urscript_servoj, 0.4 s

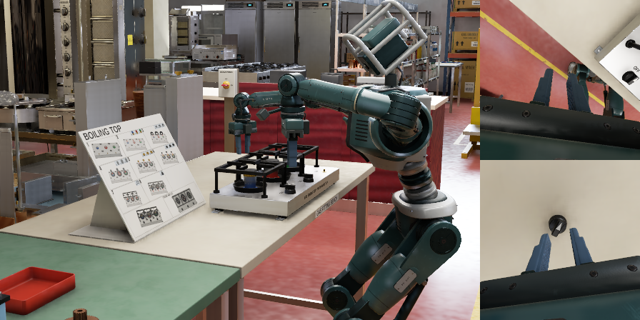R joints 102 66 -111 53 -81 86 43, 473 -598 879, -2 -1 -100, -84 -54 2, 31. L joints 137 71 -120 109 -72 100 36, 385 362 1014, -1 1 -100, 0 -100 -1, 23. Torso joints 314. Base. Camera 602 2192 1362, -4 -98 -18, -100 4 0
servoj([1.7725, 1.1464, -1.9338, 0.9194, -1.4071, 1.5005, 0.7524]) # right
rq_move(183) # right
servoj([2.3934, 1.2413, -2.1003, 1.9101, -1.2572, 1.7483, 0.6299]) # left
rq_move(202) # left
set_torso([0.314])
set_base([0.000, 0.000, 0.0000])

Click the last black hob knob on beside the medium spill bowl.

servoj([1.7670, 1.1468, -1.9290, 0.9166, -1.4031, 1.4911, 0.8995]) # right
servoj([2.3928, 1.2405, -2.1002, 1.9109, -1.2575, 1.7478, 0.6307]) # left
set_base([0.000, 0.000, 0.0003])
